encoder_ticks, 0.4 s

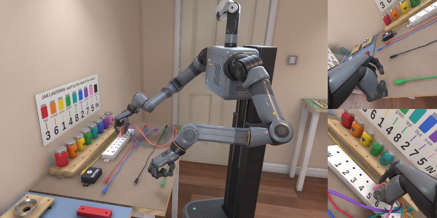R joints 32 38 -55 94 10 -68 74, 619 -142 66, 4 -1 -100, 98 -19 4, 13, tips 24 25 123, 25 67 125, 6 44 75, -13 40 66. L joints -18 38 -8 119 20 -58 23, 461 344 58, 0 0 -100, -100 -1 0, 7, tips 17 -29 107, 25 -63 109, 6 -44 75, -13 -40 67. Torso joints 732. Base. Camera 597 1140 617, -17 -93 -31, -98 17 1
2413,2476,1417,3113,2164,1275,2885,13,24,25,123,25,67,125,6,44,75,-13,40,66,1845,2479,1955,3407,2277,1393,2306,7,17,-29,107,25,-63,109,6,-44,75,-13,-40,67,732,0,0,2048

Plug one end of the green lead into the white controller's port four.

2424,2493,1442,3162,2190,1230,2866,13,24,26,123,25,67,124,6,44,75,-13,40,66,1837,2443,1924,3374,2222,1435,2315,8,17,-30,107,25,-63,109,6,-44,75,-13,-40,66,732,0,0,2048
